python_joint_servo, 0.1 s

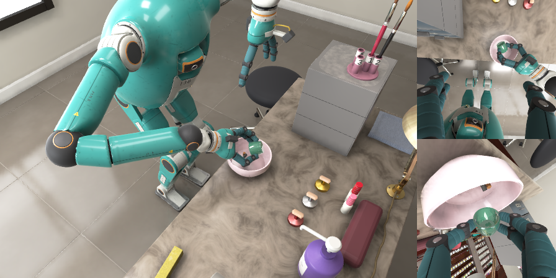R joints 46 82 -33 127 74 -26 -67, 493 -149 73, 48 70 -53, -63 70 35, 35, tips 0 -26 145, 12 28 147, -12 25 146. L joints 145 34 -78 83 -61 97 -8, 434 -71 300, 0 0 -100, 0 -100 0, 126, tips 0 75 145, 12 -74 147, -12 -74 147. Torso joints 376. Camera 753 -718 804, -40 53 -75, 80 59 -1
right.servo_j([0.807, 1.424, -0.578, 2.218, 1.295, -0.446, -1.165])
right.gripper.move(0.035)
right.move_thumb(0.000, -0.026, 0.145)
right.move_index(0.012, 0.028, 0.147)
right.move_middle(-0.012, 0.025, 0.146)
left.servo_j([2.526, 0.592, -1.361, 1.440, -1.071, 1.688, -0.135])
left.gripper.move(0.126)
left.move_thumb(0.000, 0.075, 0.145)
left.move_index(0.012, -0.074, 0.147)
left.move_middle(-0.012, -0.074, 0.147)
torso.move(0.376)

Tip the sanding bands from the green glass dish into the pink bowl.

right.servo_j([0.786, 1.443, -0.614, 2.211, 1.321, -0.341, -1.358])
right.gripper.move(0.021)
right.move_thumb(0.000, -0.013, 0.141)
right.move_index(0.012, 0.016, 0.144)
right.move_middle(-0.012, 0.017, 0.144)
